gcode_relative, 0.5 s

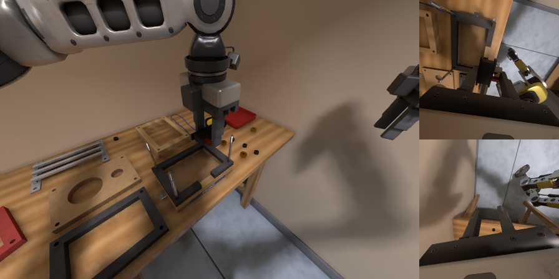R 390 -413 1114, 0 0 -100, -88 47 0, 37. L 371 3 1113, 0 0 -100, -77 -64 0, 46. Base. Head 0 40. Camera 125 0 1304, 77 0 -64, 0 -100 0

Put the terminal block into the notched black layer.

T2 G91 G1 X0.4 Y2.1 Z-53.4 A0.0 B0.0 C0.0 S36.3
